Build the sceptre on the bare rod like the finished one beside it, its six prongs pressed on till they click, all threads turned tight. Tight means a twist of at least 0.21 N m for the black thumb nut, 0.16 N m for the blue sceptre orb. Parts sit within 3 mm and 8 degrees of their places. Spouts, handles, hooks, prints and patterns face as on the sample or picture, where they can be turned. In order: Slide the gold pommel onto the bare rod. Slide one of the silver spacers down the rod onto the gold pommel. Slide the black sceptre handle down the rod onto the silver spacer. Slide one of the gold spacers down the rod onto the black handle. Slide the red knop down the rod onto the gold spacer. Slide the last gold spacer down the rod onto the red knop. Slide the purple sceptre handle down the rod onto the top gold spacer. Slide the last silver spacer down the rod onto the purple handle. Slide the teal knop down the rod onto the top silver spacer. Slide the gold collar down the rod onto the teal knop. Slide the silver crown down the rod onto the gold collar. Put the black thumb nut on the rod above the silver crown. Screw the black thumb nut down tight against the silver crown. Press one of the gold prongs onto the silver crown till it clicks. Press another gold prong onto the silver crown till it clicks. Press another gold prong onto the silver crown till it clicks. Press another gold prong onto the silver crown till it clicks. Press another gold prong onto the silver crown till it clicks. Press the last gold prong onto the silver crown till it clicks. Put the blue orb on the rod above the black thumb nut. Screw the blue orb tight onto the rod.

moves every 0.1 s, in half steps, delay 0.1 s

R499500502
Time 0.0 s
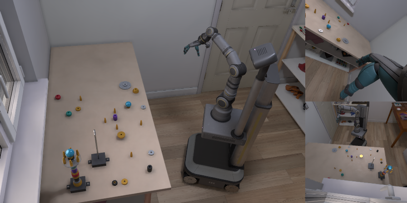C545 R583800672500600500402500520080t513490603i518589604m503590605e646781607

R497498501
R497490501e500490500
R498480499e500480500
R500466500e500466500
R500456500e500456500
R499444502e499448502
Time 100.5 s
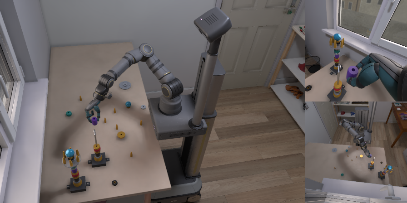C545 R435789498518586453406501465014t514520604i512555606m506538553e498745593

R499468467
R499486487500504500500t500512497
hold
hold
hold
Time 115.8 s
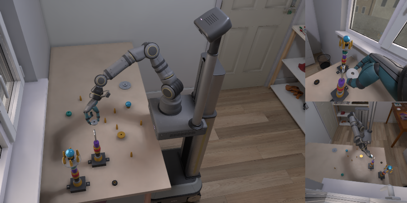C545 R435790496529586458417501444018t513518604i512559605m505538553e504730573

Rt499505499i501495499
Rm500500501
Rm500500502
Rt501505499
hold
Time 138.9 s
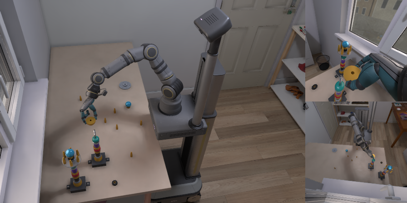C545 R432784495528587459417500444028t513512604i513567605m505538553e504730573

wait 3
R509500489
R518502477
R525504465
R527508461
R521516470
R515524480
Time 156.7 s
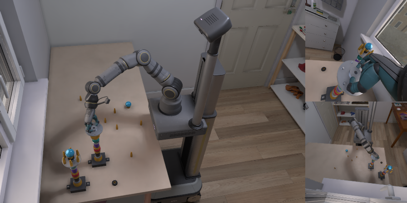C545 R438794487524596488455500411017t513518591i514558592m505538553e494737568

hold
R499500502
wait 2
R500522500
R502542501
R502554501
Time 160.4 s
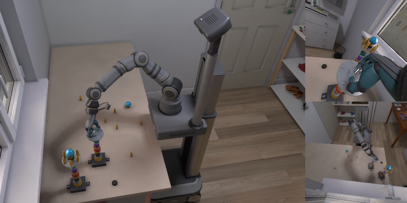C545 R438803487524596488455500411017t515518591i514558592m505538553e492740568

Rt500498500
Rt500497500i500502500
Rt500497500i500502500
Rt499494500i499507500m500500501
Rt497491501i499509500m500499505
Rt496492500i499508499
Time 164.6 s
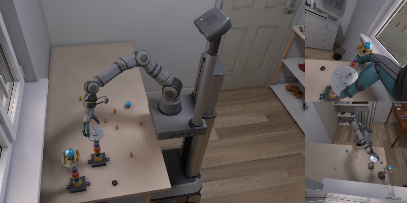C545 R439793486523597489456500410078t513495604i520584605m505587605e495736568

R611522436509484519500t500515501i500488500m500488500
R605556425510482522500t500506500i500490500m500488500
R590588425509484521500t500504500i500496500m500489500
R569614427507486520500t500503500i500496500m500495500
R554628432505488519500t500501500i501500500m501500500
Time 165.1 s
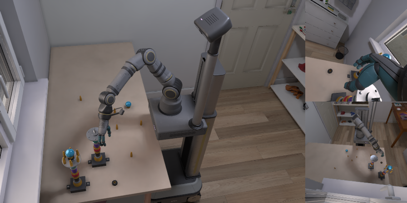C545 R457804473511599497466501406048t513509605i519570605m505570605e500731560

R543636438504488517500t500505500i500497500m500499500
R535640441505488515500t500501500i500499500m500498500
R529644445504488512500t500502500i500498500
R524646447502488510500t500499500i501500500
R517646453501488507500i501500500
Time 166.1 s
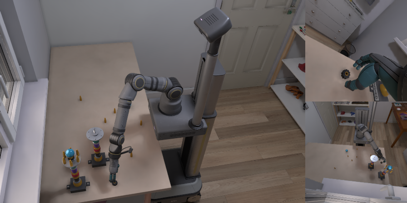C545 R465854454500600500480500402045t513510605i520568605m505569605e487754535

hold
hold
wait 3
R498514490
R496528483
R495542481500498500500
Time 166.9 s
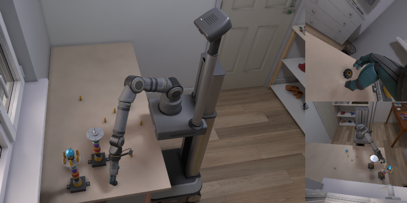C545 R465856454500600500480500402045t513510605i520568605m505569605e487756533

R497544486t500502500i500497500m500497500
R498534495t500505500i500495500m500495500
R498518499500500500500i500495500m500495500
Rt500505500i500495500m500495500
Rt500505500i500494500m500495500
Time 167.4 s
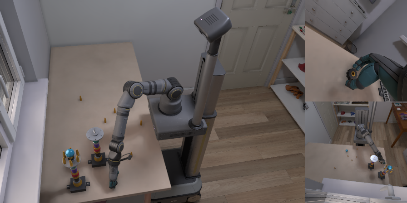C545 R464863451500600500481500402036t513514605i520563606m505564605e486762531

Ri500495500m500495500
Rt500505500i500494500m500495500
Rt500505500i500494500m500495500
Rt499500500i500499500m500495500
Rm500495500
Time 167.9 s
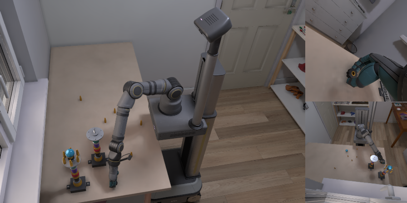C545 R464863451500600500481500402025t513519605i520557606m505557605e486762531

Rt500507499i500496499m500499499
R499484502500502500500t501515497i500492498m500497498
R498454504500504500500t501516496
R492418508500510500500m500495498
R484386517500520500500t502513497i498492498
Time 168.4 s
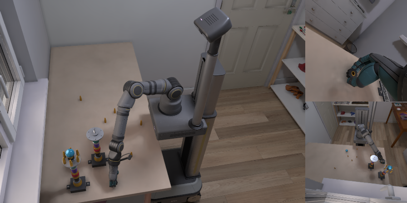C545 R464860451500600500480500402023t512520605i521556606m505556605e487758531

R476368527500528500500
R469360533500534500500t502513497i498491498
R465358537500532500500t502514496m500494498
R462358538500528500500t502516496i499490497m500493498
R461358542500520500500t502517495m500493497
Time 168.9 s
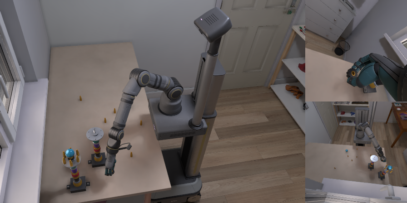C545 R460838456500600500464500407023t513520605i520556606m505556605e495742536

R460360544i499489496
R457360547500502500500i498490497
R456362549501492498500
R454366552501480498500e499488571
R451370555500468500500
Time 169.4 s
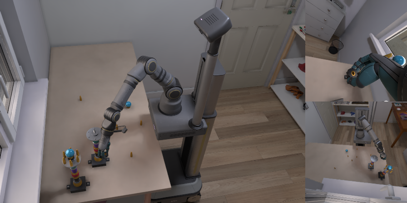C545 R451808465500600500458500409022t513520604i520556605m506555605e503730549

R449384559500460500500
R449404561498454499500
R453430561498450499500
R456456560498448499500
R459478557500448500500
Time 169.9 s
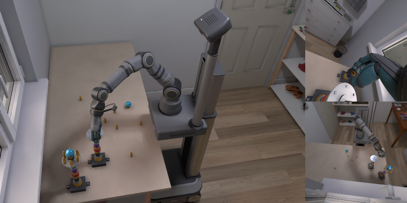C545 R442788476500600500484500401022t513520604i520556605m506555605e497734559

R462494554500450500500
R467502547500456500500
R474508541501464498500
R483508530500474500500
hold
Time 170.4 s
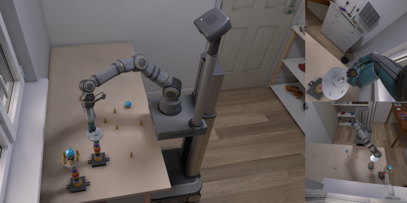C545 R436787485500600500513500401022t513520604i520556605m506555605e490741561

R497502507
hold
hold
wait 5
R510510502
R516522502
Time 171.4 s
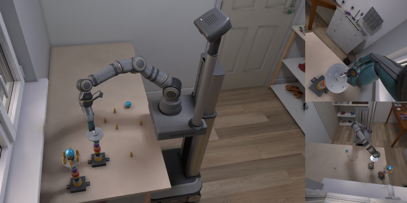C545 R435788487500600500519500402022t513520604i520556605m506555605e489743561

R517530505
R511530505
R506522502
hold
hold
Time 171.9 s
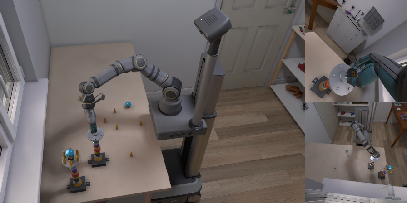C545 R438793487500600500519500402022t513520604i520556605m506555605e489742563

R499500502
hold
hold
R499512502t502517495i499489497m499494498
R499522502
R499524502
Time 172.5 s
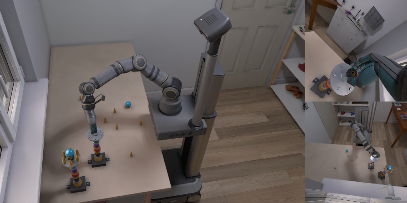C545 R438794487500600500519500402022t513521604i520556606m505555605e489743563

hold
hold
hold
hold
R501500503
R501500503500506500500
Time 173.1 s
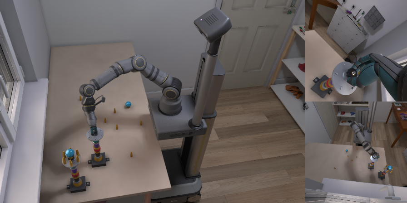C545 R437796487500600500519500402022t513521604i521556606m505555605e489743563

R501498503500546500500
R502498501503590499500
R504498502503628499500
R503500503502646501500
R501500503499646502500
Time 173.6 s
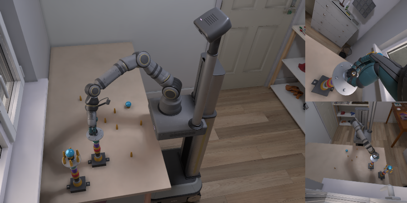C545 R438797487501600502475502403022t512520604i521555606m505555605e501731562

R501500503499640502500
R501498503497632501500t505517496
R501498503497630501500
R502496501499632502500
R500496500501638503500
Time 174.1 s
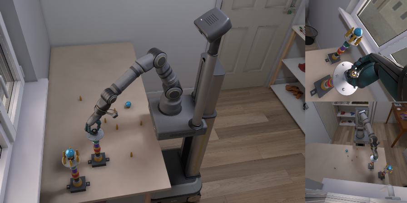C545 R438797487502600500408502461022t512521604i521556606m505556605e517723547

R500498500503646503500
R500498500502652505500
R498498499503656503500
R498498499503656503500
R501498498504642502500
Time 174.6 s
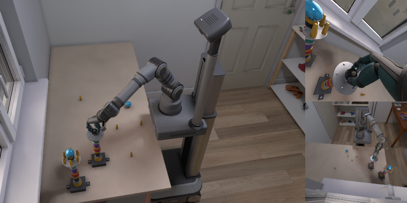C545 R438797488501600499411502545022t512520605i521556606m505555605e513729534

R501498498504600502500
R503498499502556501500t506518495
hold
hold
hold
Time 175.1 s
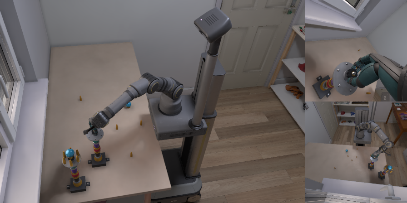C545 R438796488500600499456500590022t512520605i521555606m505555605e506742522

R498498499t505516496m500495499
Rt502507499i499495499m500498500
Rt500499500i500501500m500500499
Rt500499500m500501500
Rt500499500i500502500m500502500
R500498500501490498500t500498500i500502500m500502500
R499498502501454498500t501496500i500504500m500504500e517460531
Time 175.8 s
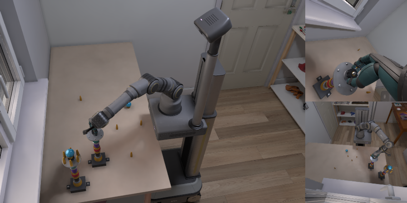C545 R438796487500600500457500590027t512518605i521558606m505558605e505742522

R499498502500412500500t501494500i500507500m500508500
R499500502500376500500t500496500m501506500
R501498503500358500500
R504500502500352500500
R503498503500352500500
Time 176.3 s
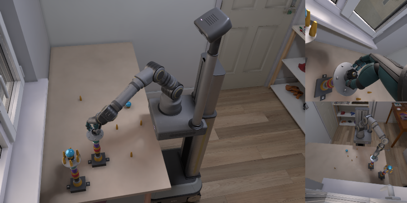C545 R437796487501600500412501547039t513513605i521565606m505565605e512731532

R502500501498358499500
R502498501498364499500
R499500502497368501500
R497498503497370501500
R495498502497368501500e429524583
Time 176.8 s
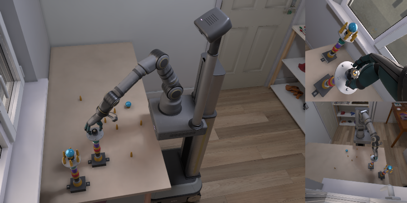C545 R439797487502600502410502456039t513513605i521565606m505565605e517723547

R493496501496364500500
R494492500494358500500
R494490500494352500500
R496490500494350498500t500508500i499493500m500495500
R497494503494350498500
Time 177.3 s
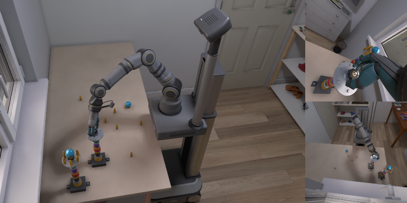C545 R438797487499600502481502402039t513513605i521565606m505565605e500731562

R498500506497372497500i500493500m500495500
R498504506497414497500t500501500i500492500m500495500
R498504504499456497500i500493500m500495500
R501502503i500498499m500495500
R501500503500516500500m500494500
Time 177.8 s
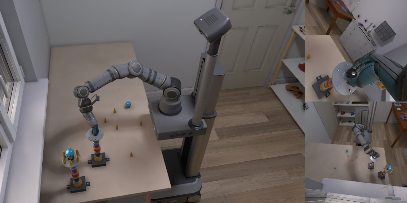C545 R438796487500600500547500412026t513518605i520557607m505557606e484749558

R499498502502560501500t500508498i499492498m500498499
R499498502502604501500t501514497i499489498m500496498
R498498504500634500500t502520494i498487497m499493496
R500500504500646500500t503519495
R500502504500650500500
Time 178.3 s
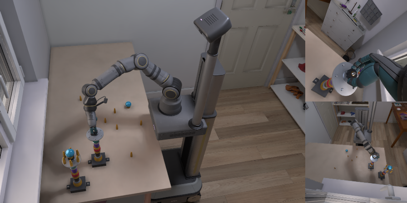C545 R438796487500600501499501400022t511520605i521555606m505555605e491740563

R500502504500648500500
R500500504499642502500
R500500504497636501500
R501498503497634501500
R501498503497636501500
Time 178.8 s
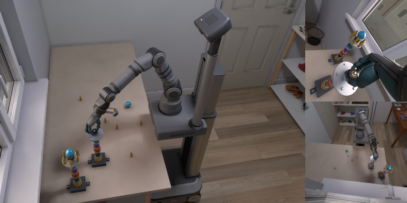C545 R438797487501600501418502443022t511520604i520555606m505556605e513724552

R501498503501640503500t506517495
R499498502502646505500
R499498502503650503500
R500498500503652503500
R500498500503652503500
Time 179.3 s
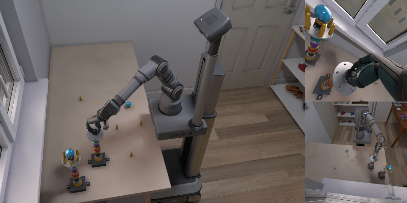C545 R438796488502600499406502533022t513520604i520555606m505555605e516726538

R501498498504646502500t503515496i498490497m500495498
R501498498504610502500t501506499i500497499m500498499
R501500498t501500500i500501500m500501500
Rt502499500i500502500m500501500
Rt502499500i500502500m500501500
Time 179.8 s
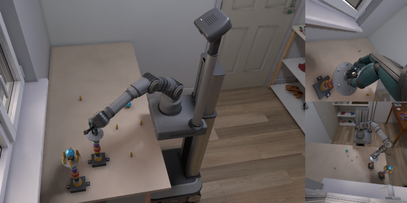C545 R438796487500600500456500590026t512518605i520557606m505557605e506742522

Rt501498500i500502500m500502500
Rt500495500i500506500m500505500
Rt500494500i500509499m500508500
Rt500497500i500507499
Ri500503499m501503500
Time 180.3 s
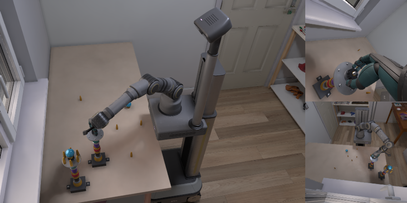C545 R438797487500600500456500590038t512513605i520564606m505564605e506743521

R501498503500496500500
R498498504498460499500e516460530
R498498504498416499500
R498498504498378499500
R504498502500360500500
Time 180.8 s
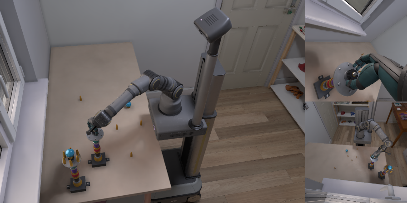C545 R437797487501600500430501571039t512513604i520565605m506565605e510735528

R504498500500354500500
R504500502500352500500
R501500503499356502500
R501500503497362501500
R499498502497368501500
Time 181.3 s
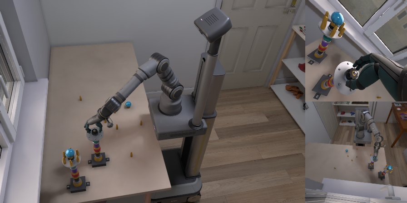C545 R438797487501600501402501482039t512513604i520565605m506565605e517723544

R497498503497374501500
R493498501497374501500
R493496501497368501500e408542585
R494494500496360498500
R496490500494354498500
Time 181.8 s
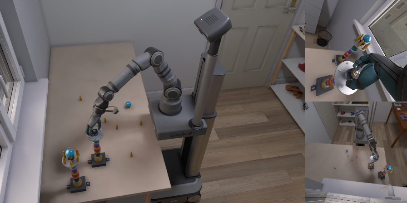C545 R438798487500600503442503419039t512513604i520565605m506565605e511725555

R495490502494352498500t500505500i500496500m500496500
R497492503494350498500t500506500i500495500m500495500
R497498503495364496500m500495500
R498502506497404497500t500505500i500496500m500495500
R498504504499448497500t500499500i500496500m500495500
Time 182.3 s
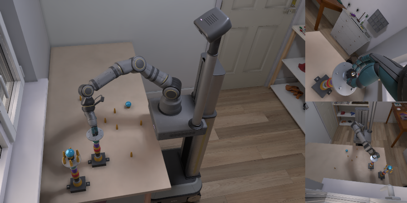C545 R438796487499600501534501406029t512518605i520561605m506560605e488743561

Rt500499500i500496500m500495500
R502500501500508500500i500496500m499500500
R499498502500552500500t501506499i499499500m500498499
R499498502500596500500t501513497i499497499m500496498
R501498503500628500500t501515497i499495499m500494498
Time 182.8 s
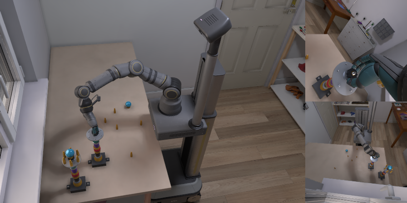C545 R438797487500600500537500407025t512519604i520557605m505557605e485748558

R501500503500644500500i499494498m500494498
R501500503500648500500t502515496i499493498m499493497
R501502503500648500500t503516496i499493498m499492497
R501500503499642502500t504516496
R501498503499636502500
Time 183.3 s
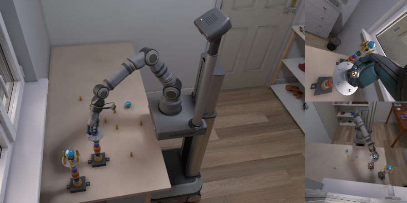C545 R438797487501600502438502421022t511521604i520556605m504556604e509725556

R501498503497632501500
R500496500497630501500
R500496500498634504500
R498496499503640503500
R498496499503646503500
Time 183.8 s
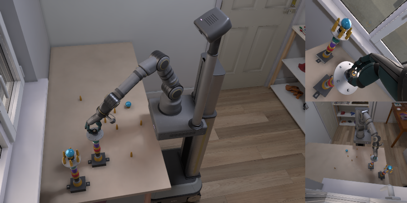C545 R438797488502600499400502498022t512522604i521557605m504557605e517724542

R498498499503650503500
R498498499503652503500
R498498499504650502500t503514496m501493498
R500498500504622502500t502507498i499497499m500497499
R500498500504578502500t501500500i500501500m499500500
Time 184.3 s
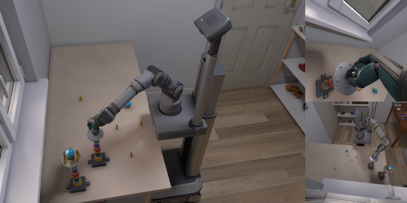C545 R438797487500600498443501582023t510520604i520556605m505556605e508738525

Rt501500500i500502500m499501500
Rt501499500i500502500m500502500
Rt501498500i500503500m500502500
Rt501497500i500504500m500503500
Rt501495500i500506500m501506500
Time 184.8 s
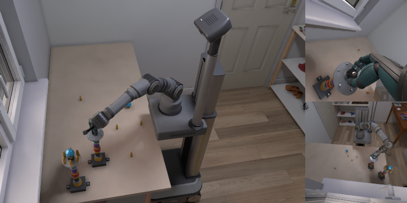C545 R438797487500600500457500590028t511518604i520559605m504559605e506742521

hold
Rt501497500
R499500502500476500500
R499500502500434500500
R499498502500392500500
